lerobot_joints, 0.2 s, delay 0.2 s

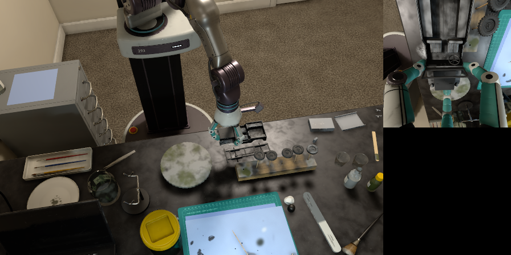R joints -27 55 88 32 56, 454 200 117, 7 4 -100, 87 -49 5, 58, tips 0 -43 123, 29 17 123, -27 15 122. Torso joints 648. Camera 987 64 911, -59 3 -81, 14 99 -6
{"j1.pos": -26.8, "j2.pos": 54.6, "j3.pos": 88.2, "j4.pos": 32.4, "j5.pos": 56.3, "grip.pos": 49, "thumb_x.pos": 0.0, "thumb_y.pos": -43.4, "thumb_z.pos": 123.1, "index_x.pos": 29.1, "index_y.pos": 16.8, "index_z.pos": 122.7, "middle_x.pos": -26.7, "middle_y.pos": 15.4, "middle_z.pos": 122.3, "t1.pos": 648.2}

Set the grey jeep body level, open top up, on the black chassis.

{"j1.pos": -29.4, "j2.pos": 59.3, "j3.pos": 85.1, "j4.pos": 30.4, "j5.pos": 58.5, "grip.pos": 37, "thumb_x.pos": 0.0, "thumb_y.pos": -33.9, "thumb_z.pos": 122.1, "index_x.pos": 17.1, "index_y.pos": 6.8, "index_z.pos": 118.7, "middle_x.pos": -16.7, "middle_y.pos": 8.4, "middle_z.pos": 119.3, "t1.pos": 648.2}
